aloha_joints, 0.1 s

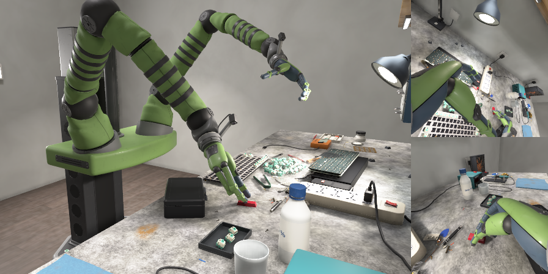R joints 9 39 13 113 61 -54 0, 723 -291 26, 58 14 -80, 27 -96 3, 7, tips 17 26 146, 15 63 144, 6 33 82. L joints -4 26 6 96 32 24 27, 709 33 280, 3 -91 -42, -87 -23 43, 118, tips 15 27 141, 23 -110 144, 6 -110 144. Torso joints 336. Camera 1005 -985 345, -48 85 -22, 87 50 1
[-0.076, 0.449, 0.107, 1.667, 0.557, 0.420, 0.463, 1.00, 0.015, 0.027, 0.141, 0.023, -0.110, 0.144, 0.006, -0.110, 0.144, 0.166, 0.675, 0.225, 1.977, 1.068, -0.948, -0.003, 0.06, 0.017, 0.026, 0.146, 0.015, 0.063, 0.144, 0.006, 0.033, 0.082, 0.336]

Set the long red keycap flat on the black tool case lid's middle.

[-0.076, 0.449, 0.107, 1.667, 0.557, 0.420, 0.463, 1.00, 0.015, 0.027, 0.141, 0.023, -0.110, 0.144, 0.006, -0.110, 0.144, 0.167, 0.696, 0.220, 1.971, 1.051, -0.953, 0.014, 0.06, 0.015, 0.019, 0.145, 0.015, 0.063, 0.144, 0.006, 0.033, 0.083, 0.336]
